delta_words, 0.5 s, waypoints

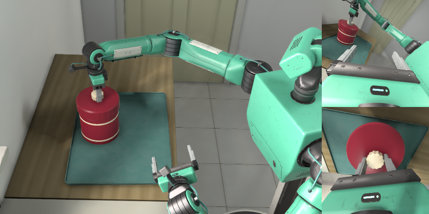R -225 1064 1291, 1 100 -1, -35 1 94, 50. L 73 953 861, -13 8 99, 93 -34 15, 110. Base. Camera 2169, 2 66 75, 100 -4 0

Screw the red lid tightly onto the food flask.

R down 3 away 1 tipaway 1 cw 63 close 10 L right 0 B500500500
